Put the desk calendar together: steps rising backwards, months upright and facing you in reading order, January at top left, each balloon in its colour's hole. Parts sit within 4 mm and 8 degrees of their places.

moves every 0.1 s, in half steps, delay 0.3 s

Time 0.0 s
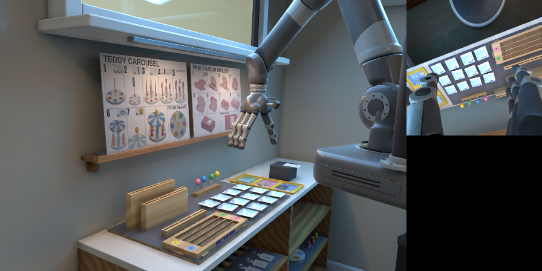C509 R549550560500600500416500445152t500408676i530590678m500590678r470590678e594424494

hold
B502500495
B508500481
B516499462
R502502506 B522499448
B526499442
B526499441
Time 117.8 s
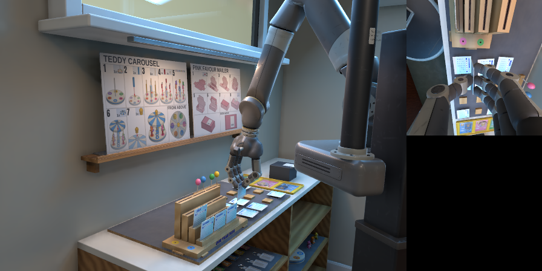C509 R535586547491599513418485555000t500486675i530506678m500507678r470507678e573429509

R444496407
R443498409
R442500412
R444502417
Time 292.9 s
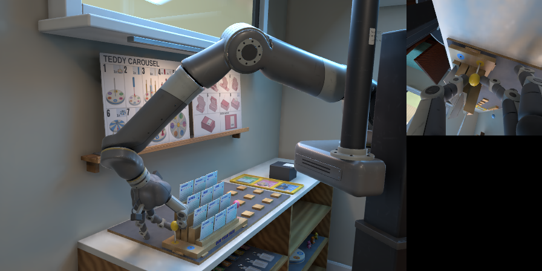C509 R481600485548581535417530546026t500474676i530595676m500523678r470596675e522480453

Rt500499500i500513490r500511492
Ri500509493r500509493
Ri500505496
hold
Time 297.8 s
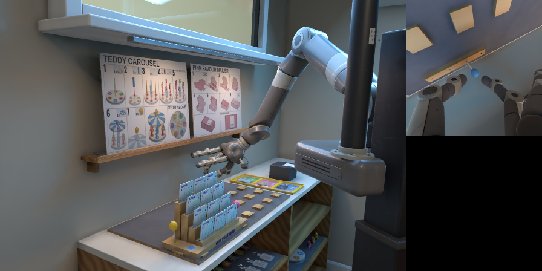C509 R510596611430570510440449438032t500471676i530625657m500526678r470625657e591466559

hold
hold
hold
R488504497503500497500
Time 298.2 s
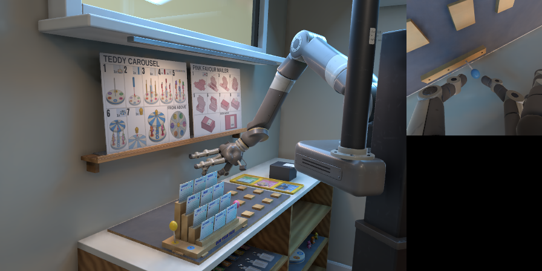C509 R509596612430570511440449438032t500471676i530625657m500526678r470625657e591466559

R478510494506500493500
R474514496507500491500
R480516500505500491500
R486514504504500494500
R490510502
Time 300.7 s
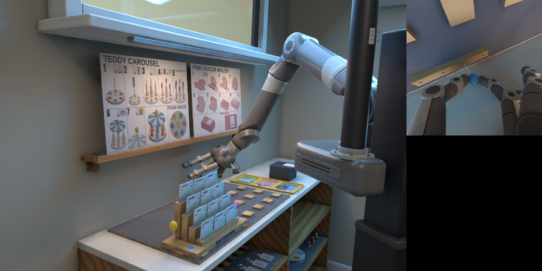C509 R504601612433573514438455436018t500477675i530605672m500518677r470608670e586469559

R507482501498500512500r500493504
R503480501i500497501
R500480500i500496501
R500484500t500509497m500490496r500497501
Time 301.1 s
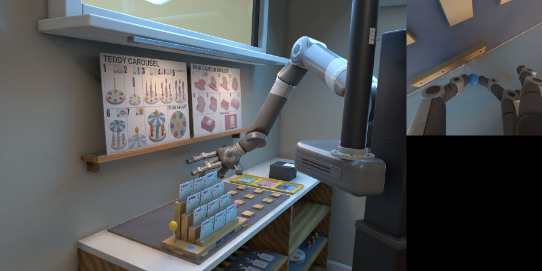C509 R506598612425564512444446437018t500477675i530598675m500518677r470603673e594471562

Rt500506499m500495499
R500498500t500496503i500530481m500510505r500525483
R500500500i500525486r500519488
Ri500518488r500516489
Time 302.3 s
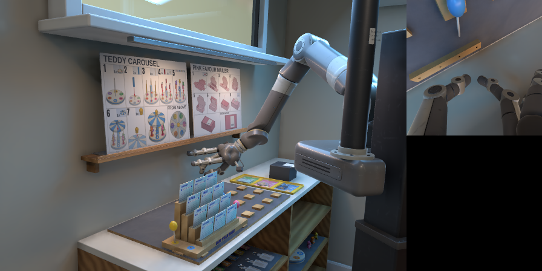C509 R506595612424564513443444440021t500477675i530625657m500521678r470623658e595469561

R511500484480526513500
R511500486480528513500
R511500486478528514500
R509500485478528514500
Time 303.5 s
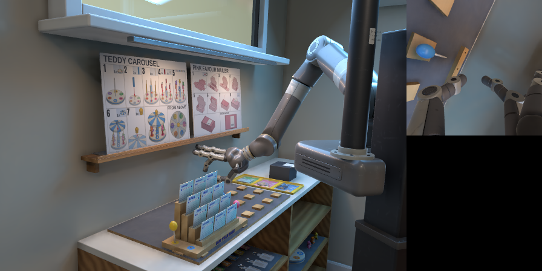C509 R511595606421554528441419491032t500471675i530625657m500527678r470623659e607470563

hold
R501500497496506502500
R505500496491512504500
R508500492486518508500
R509500490482524510500
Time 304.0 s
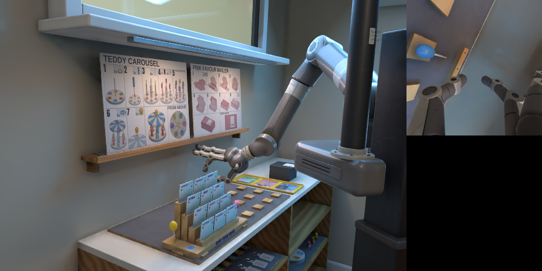C509 R511595606421555528441419492032t500471675i530625657m500527678r470623659e607470563

R510500487478526510500
R508498488476528510500
R510500487479528511500
R510500487479528511500
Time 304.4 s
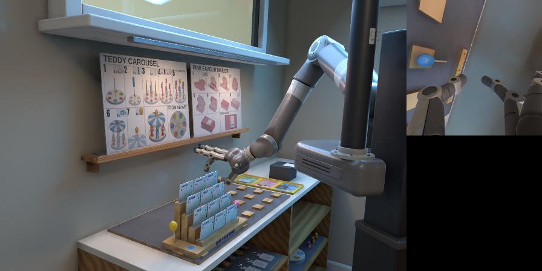C509 R513595604423554534446416510032t500471675i530625657m500527678r470623659e609470563

R508500488479528511500
R510500487478528510500
R510500487478528510500
R508500488479528511500
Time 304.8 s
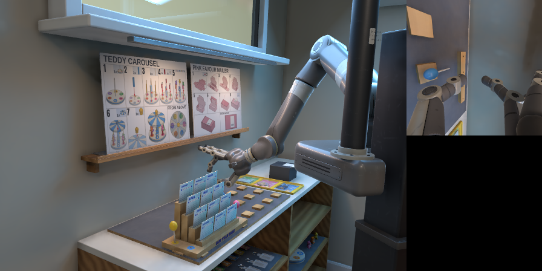C509 R515594601426554541459416536032t500471675i530625657m500527678r470623659e611470563

R510502487479528511500
R508502488478526510500
R508504488480524509500
R507504491482524508500
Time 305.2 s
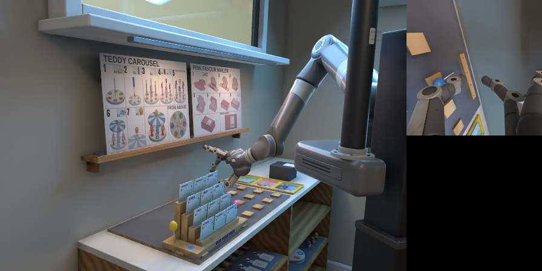C509 R517595599432555547476422557032t500471675i530625657m500527678r470623659e613470563

R507506491482524508500
R506508489482522508500
R507508491484520509500
R508508492486520508500
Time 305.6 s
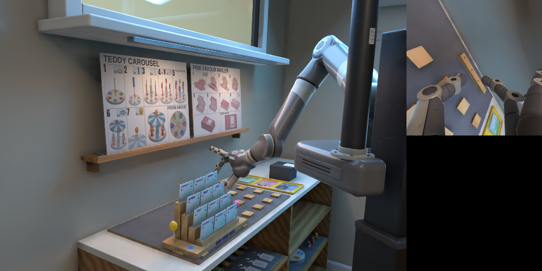C509 R519596596437559551494431572032t500471675i530625657m500527678r470623659e613470563

R508508492485520506500
R505508491485518506500
R503508492485518506500
R506508493485518506500
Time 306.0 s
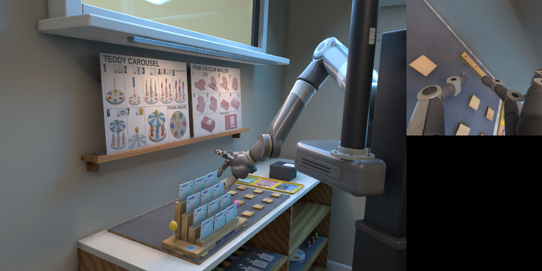C509 R521598594442561554510440580032t500471675i530625657m500527678r470623659e614472564

R506510493487518506500
R506510493487516506500
R503508492485516506500
R506508493486518508500
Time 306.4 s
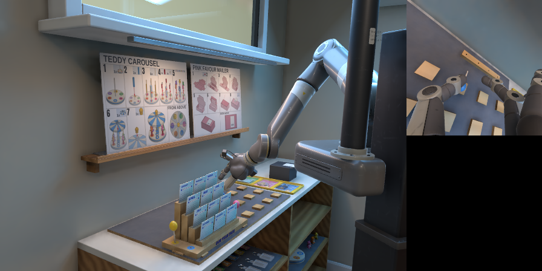C509 R522600593446565554525451583032t500471675i530625657m500527678r470623659e614474565

R506508493487518506500
R506510493487518506500
R506508493485518506500
R506508493485516506500
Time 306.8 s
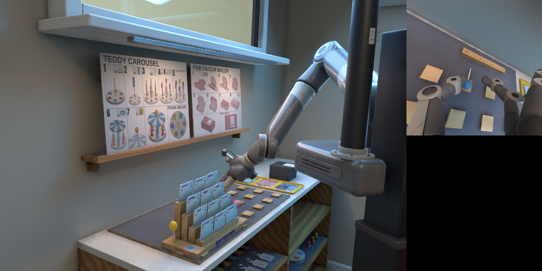C509 R523602591450568554539461584032t500471675i530625657m500527678r470623659e615476566

R506508493487516506500
R506510493488518507500
R506508493486518508500
R506508493485516506500
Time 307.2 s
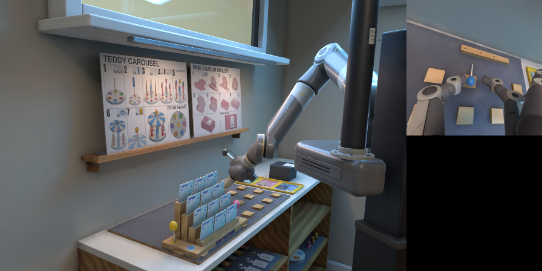C509 R524604589454571553551472581032t500471675i530625657m500527678r470623659e616477566

R504508494489514505500
R503506497493512503500
R502504499494506502500
hold
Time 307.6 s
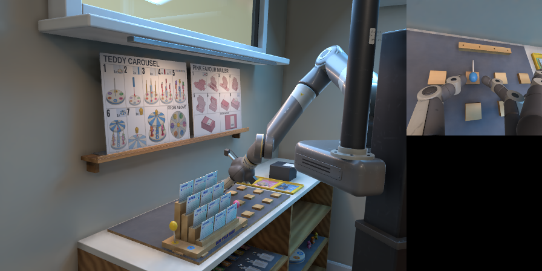C509 R526606588457574552563484576032t500471675i530625657m500527678r470623659e617479567

hold
hold
hold
hold
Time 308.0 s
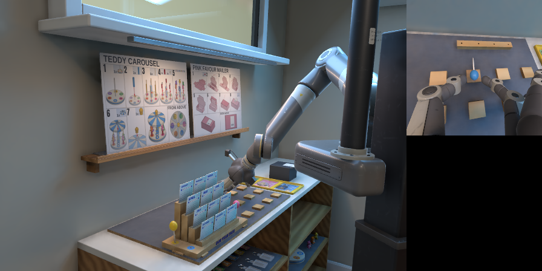C509 R526607588458575551566487574032t500471675i530625657m500527678r470623659e618480567

hold
R498506505
R495512509
R492518512
R490520511
R491516510
R494508507
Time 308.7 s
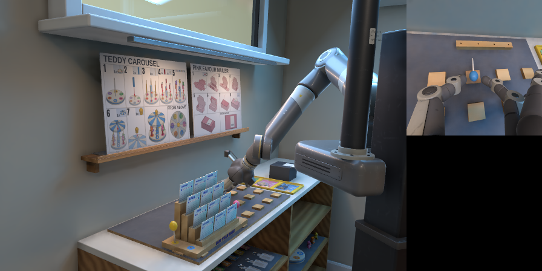C509 R525608589458575551566487574032t500471675i530625657m500527678r470623659e617482568

R497504503e503510503
hold
hold
hold
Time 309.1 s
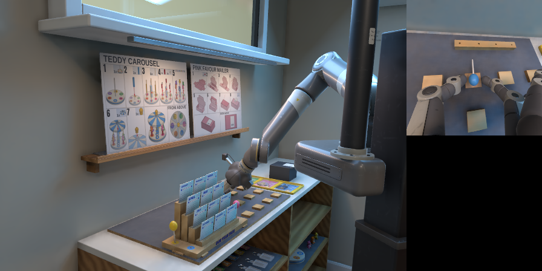C509 R523611591458575551566487574032t500471675i530625657m500527678r470623659e616485569

Rt500507500m500492500r500502498
Rt500501500m500498500
Rt500504499i500498502m500494498r500500499
Rt500507498i500494505m500490496r500496503
Rt500508498i500491508m500489497r500493506
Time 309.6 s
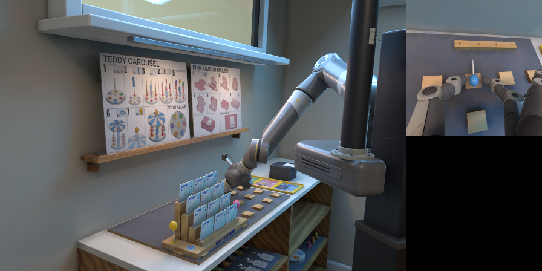C509 R523611591458575551566487574027t500474675i530625657m500523678r470622659e616485569

Rt500505499i500492507m500494499r500494505
Rt500503499i500492506m500496499r500495503
Rt500504500i500493505m500495499r500496503
Rt500504499i500495503r500498501
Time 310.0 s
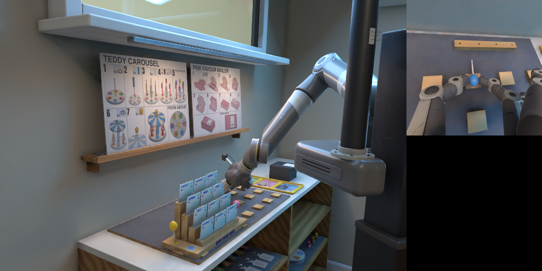C509 R523611591458575551566487574019t500477675i530618663m500519676r470614666e616485569

Ri500499501m500494498r500501499
Rt500505499m500493498
R501500502m500492498r500496502
R501496502r500495503
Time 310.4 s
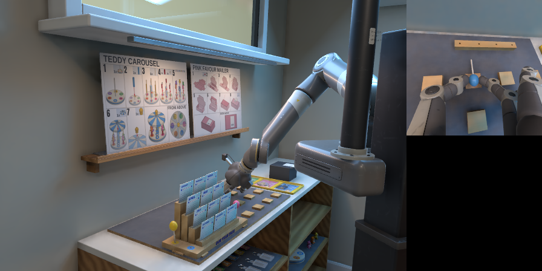C509 R523611591458575551566487574019t500477675i530606672m500519677r470608670e616485569

R500486500t500506498m500492497r500494503
R500472500i500501499m500491497r500495503
R500460500r500495502
R500450500r500496502
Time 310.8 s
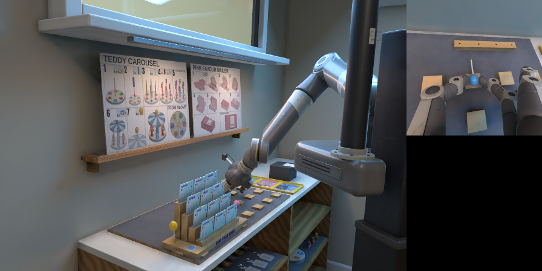C509 R524611591458575551566487574019t500477675i530607671m500519677r470605672e616483568

R499450498
R500460500t500507498m500490496r500496502
R500474500r500497501
R498488501
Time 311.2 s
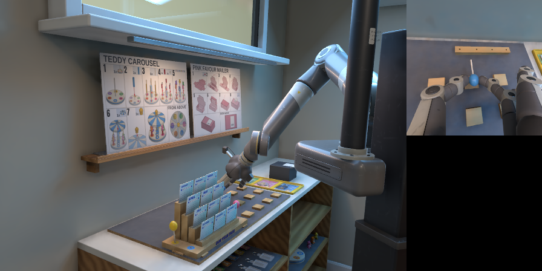C509 R524601591458575551566487574018t500477675i530603673m500519677r470599675e616473564

R498496501m500489496r500498500
hold
hold
hold
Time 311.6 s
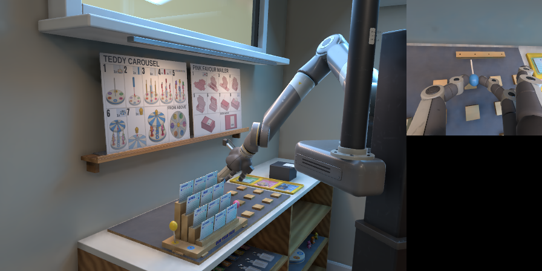C509 R524596591458575551566487574018t500477675i530603673m500519677r470595676e616469563

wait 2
R507488486501498497500
R513474470502496495500e506470484
R503456446505490491500e485446471
R488448427506484484500e457424456
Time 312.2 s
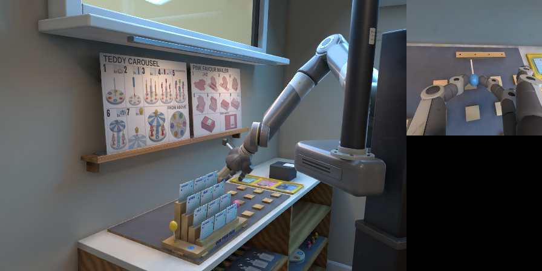C509 R524596590458575551565486574018t500477675i530603673m500519677r470594676e616468562

R478442414507480482500e440412441
R476438410508478479500e436408428
R479436411510476478500
R478438409509476476500
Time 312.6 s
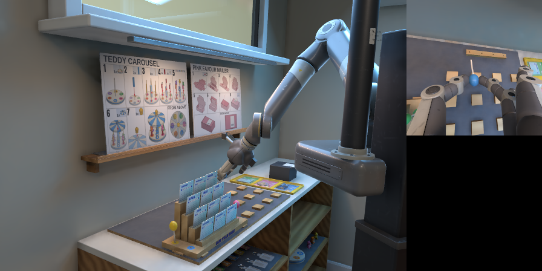C509 R522585575460577550555477580018t500477675i530603673m500519677r470594676e609453553

R479442411511476476500
R483446416513474475500e460434398
R486450423513474475500e472446405
R489454429513474475500e479456411
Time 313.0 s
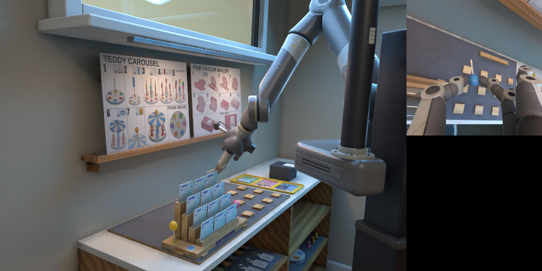C509 R518571556464579550534462586018t500477675i530603673m500519677r470594676e596434532

R488460431512474473500e485466421
R488464433512476473500e488476433
R488470431511474476500e488482448
R487476429510474474500e487490464
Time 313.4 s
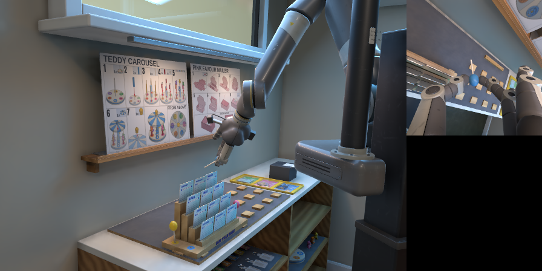C509 R516561540470580551508449585018t500477675i530603673m500519677r470594676e592424513

R485484430508474473500e483498481
R481490427506472473500e478504494
R481496426504472474500
R480502424501474473500
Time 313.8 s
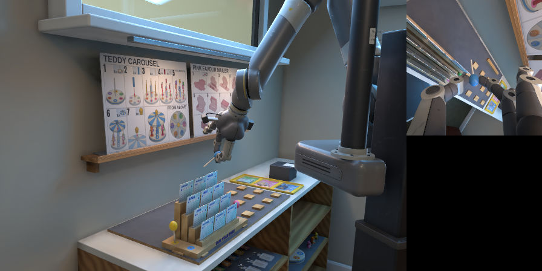C509 R513556524475581553481443580018t500477675i530603673m500519677r470594676e589421504

R478506424500474474500
R479510422500472474500
R480512424501472473500
R478516424501472473500
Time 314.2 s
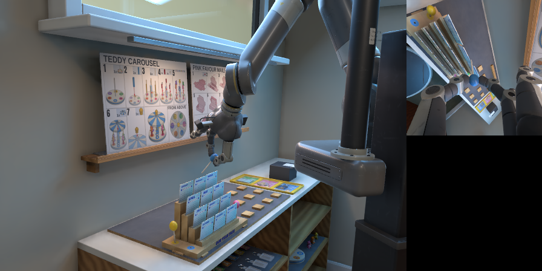C509 R509556507481585550454448572018t500477675i530603673m500519677r470594676e580424506

R476524430501472473500
R475534437502474475500
R475548443502474475500
R474560450505472476500e407572497
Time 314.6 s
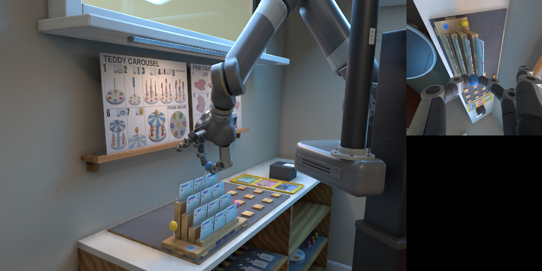C509 R504559490488587548430459558018t500477675i530603673m500519677r470594676e565432508

R474576459507472477500e405582491
R473588468509472476500e407590482
R473594473508472479500e416592478
R475592478507474482500e429588477
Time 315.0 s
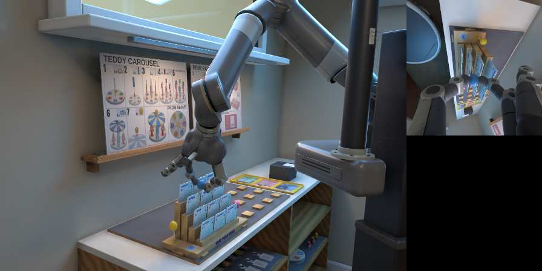C509 R498573479495587550413473540018t500477675i530603673m500519677r470594676e544448506

R485572487504484489500e453568481
R493548494501492497500e474542491
R499522498
R500506500
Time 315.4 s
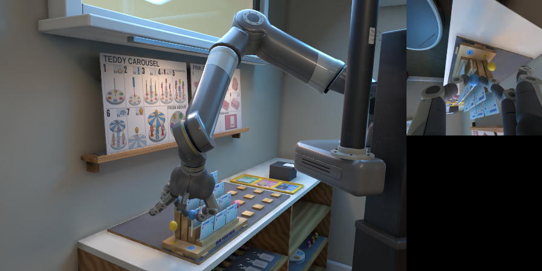C509 R493592475499584554404485523018t500477675i530603673m500519677r470594676e529467501

R500502500500500500500
hold
hold
hold
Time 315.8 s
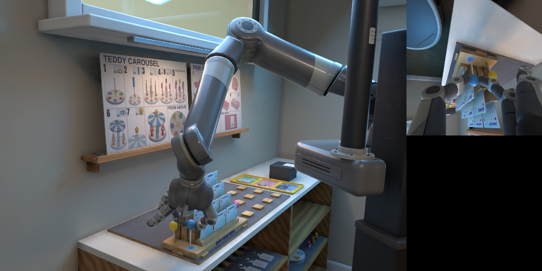C509 R493595474498584554404484521018t500477675i530603673m500519677r470594676e527469501

hold
R503502501
R503506501
R503506503
hold
R502502504
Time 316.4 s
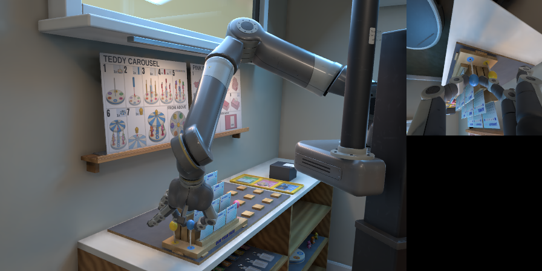C509 R493596474498584554404485521018t500477675i530603673m500519677r470594676e527470501

R500502504
R500504504
hold
R501502502
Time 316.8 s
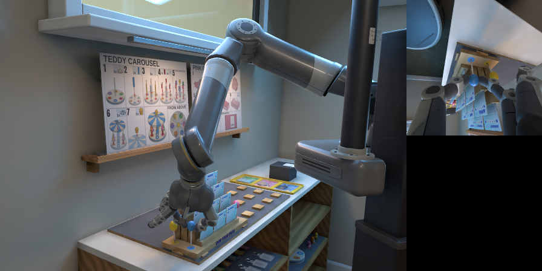C509 R494596475498584554404484521018t500477675i530603673m500519677r470594676e527470501

R501502502
hold
R502502499
hold
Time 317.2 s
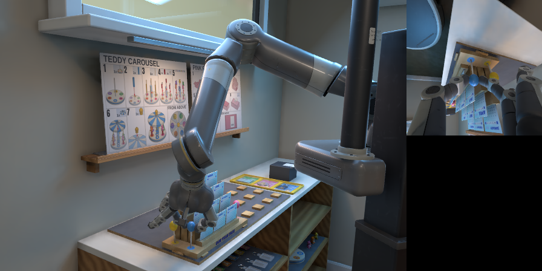C509 R494597476498584554404484521018t500477675i530603673m500519677r470594676e527470501

R500500500
hold
R500502500
R500506500
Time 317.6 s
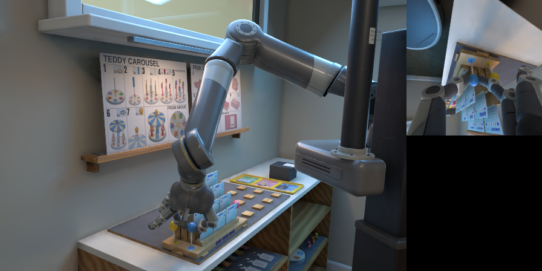C509 R494597476498584554404484521018t500477675i530603673m500519677r470594676e527471501

R500510500
R500512500
R500508500
R500504500t500504499i500504498m500491497
Rt500501500i500501499m500497499
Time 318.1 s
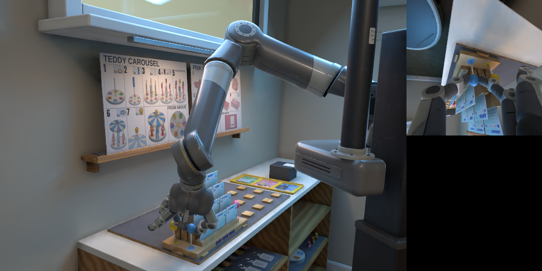C509 R494599476499584554404485521018t500477675i530603673m500519677r470594676e526472501

Rt500499500i500499500m500501500
Rt500498500i500499501m500502500
Rt500497500i500496502m500503500
Rt500496500m500504500
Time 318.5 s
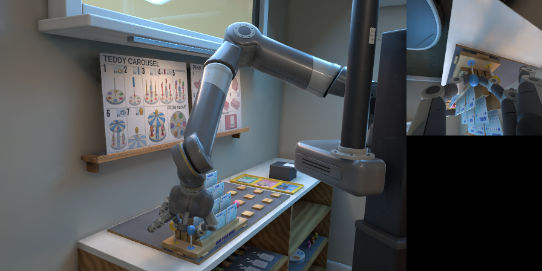C509 R493600476498584554404484521019t500477676i530604673m500519677r470594676e526472501

Rt500496500i500511493m500506500r500514493
Ri500516490r500517491
Rt500498500i500518487r500520488
Ri500512491r500514490
